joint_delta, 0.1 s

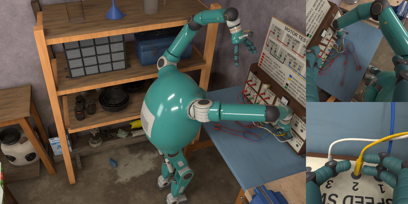R joints 102 63 -116 77 104 -48 -62, 588 -357 56, 22 -5 -97, -5 100 -6, 18, tips 0 -18 130, 12 18 130, -12 16 130. L joints 159 31 -75 65 -46 85 -79, 283 -174 612, 26 -46 -85, -93 -34 -11, 126, tips 0 75 145, 12 -74 147, -12 -74 147. Torso joints 477. Base. Camera -621 -1097 1350, 29 70 -66, 92 -38 0

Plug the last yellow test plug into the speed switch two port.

R497498502495504499500505t500498500i500499500m500505501 L500500500499500500500500 B500500500
